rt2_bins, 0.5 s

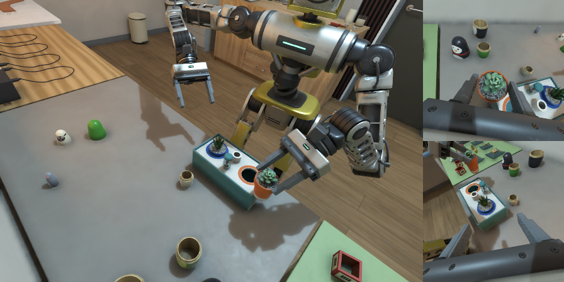R 369 -174 180, 43 67 -61, 85 -53 0, 90. L 491 137 170, 65 -43 -63, -56 -83 0, 59. Base. Camera 854 175 572, -64 -36 -68, -57 81 10

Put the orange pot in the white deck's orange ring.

0 128 128 128 128 128 128 47 81 88 119 129 128 85 131 128 128 128
